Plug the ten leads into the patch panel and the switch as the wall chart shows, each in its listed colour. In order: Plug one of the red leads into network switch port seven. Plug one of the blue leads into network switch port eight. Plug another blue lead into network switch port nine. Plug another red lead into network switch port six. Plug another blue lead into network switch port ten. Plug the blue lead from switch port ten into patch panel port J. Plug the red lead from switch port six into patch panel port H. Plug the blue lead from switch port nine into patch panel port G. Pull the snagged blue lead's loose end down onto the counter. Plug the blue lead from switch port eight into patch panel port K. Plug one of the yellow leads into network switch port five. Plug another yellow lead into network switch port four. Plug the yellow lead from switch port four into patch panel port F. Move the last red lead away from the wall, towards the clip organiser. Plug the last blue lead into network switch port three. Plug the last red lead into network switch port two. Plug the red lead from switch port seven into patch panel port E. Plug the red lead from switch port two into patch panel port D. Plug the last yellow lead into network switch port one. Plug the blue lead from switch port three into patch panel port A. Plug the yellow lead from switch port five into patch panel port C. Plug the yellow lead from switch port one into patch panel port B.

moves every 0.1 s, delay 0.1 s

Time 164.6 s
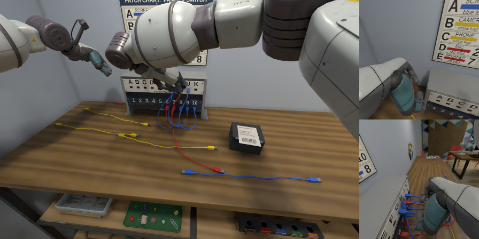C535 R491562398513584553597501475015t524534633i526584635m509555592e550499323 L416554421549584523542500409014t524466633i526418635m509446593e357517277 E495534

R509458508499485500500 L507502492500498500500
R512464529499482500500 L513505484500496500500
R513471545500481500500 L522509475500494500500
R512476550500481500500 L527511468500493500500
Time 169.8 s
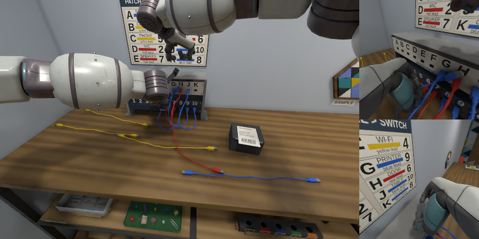C535 R498538427486584553597500525015t524534633i526583635m509555592e566490318 L477590408534584542577500437000t524455634i528434636m509446593e388521305 E495534

L498501499t500497498i500503498
L495503497t501493496i501507495m500500497
L490506494t501490494i502510493m500501496
L486507491t501489494i502511493
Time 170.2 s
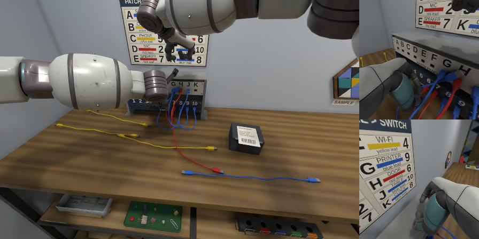C535 R498538427486584553597500525015t524534633i526583635m509555592e566490318 L477590407534584542577500437000t524454634i528435636m509445593e387522304 E495534

L482506489t501490495m500500496
L480504488i501509495m500500496e481498487
L475503487m500500496
L473501485m500500496
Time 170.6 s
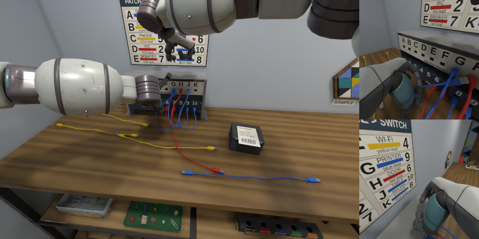C535 R498538427486584553597500525015t524534633i526583635m509555592e566490318 L470593403534584542577500437000t525452633i533438635m509446587e380523300 E495534

L471500482499498500500m500500496
L473498481500494500500m500500496
L477498479500490500500m500500496
Re500500500 L482498477499486500500m500499497e495495495
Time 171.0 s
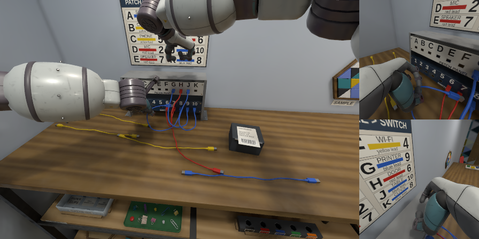C535 R498539428486584553597500526015t524534633i526583635m509555592e566490319 L459593396533584543580500439000t525452633i533438635m509446582e371523293 E495534

L485498477499483500500t500490496e502494500
L487498477499481501500m500498499e505493503
L488499477499481501500
L489497479499482501500
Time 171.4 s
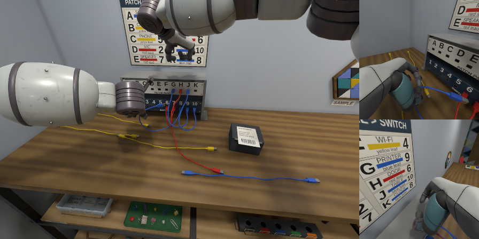C535 R498538428486584553597500525015t524534633i526583635m509555592e566490319 L451592387523584550591500458000t525452633i533438635m509445579e369521292 E495534

L490497482499484500500
L491498484499486500500
L493499486499488501500
L495499489499491501500i497509494
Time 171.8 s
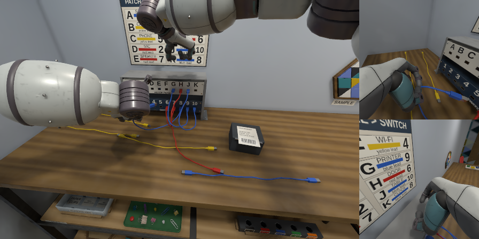C535 R498538427486584553597500525015t524534633i526583635m509555592e566490318 L446591379512584554598500480000t525452633i533438635m509444579e371521293 E495534

L497500493499494501500
L498500497499497500500
Lt501490495
hold
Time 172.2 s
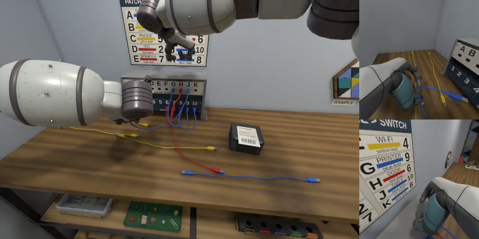C535 R498538427486584553597500525015t524534633i526583635m509555592e566490318 L445590376506584554599500489000t525452633i533438636m509444579e372521293 E495534

hold
hold
hold
hold
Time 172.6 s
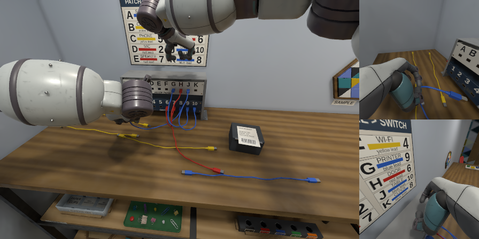C535 R498538427486584553597500525015t524534633i526583635m509555592e566490318 L444590376506584554599500489000t525452633i533438636m509444579e372521293 E495534

L502501498500495500500
L504503495499490500500
L507506492498486500500e523494516
L508507490497483501500e530484518
